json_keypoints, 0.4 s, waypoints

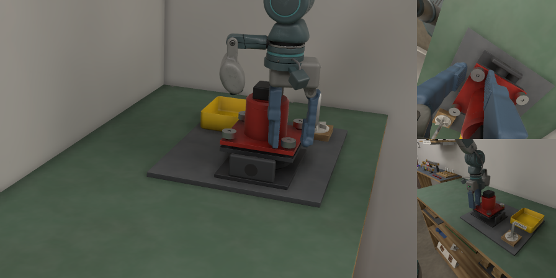R 530 148 88, 0 0 -100, 85 53 0, 39. Camera 40 1086 488, 53 -77 -36, -82 -58 4
{"arm": {"points": [530.6, 148.9, 208.4, 505.0, 132.7, 88.6, 555.5, 164.1, 88.3]}}

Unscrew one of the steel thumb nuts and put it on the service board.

{"arm": {"points": [522.5, 147.9, 207.8, 515.2, 141.0, 87.7, 530.3, 154.8, 87.8]}}
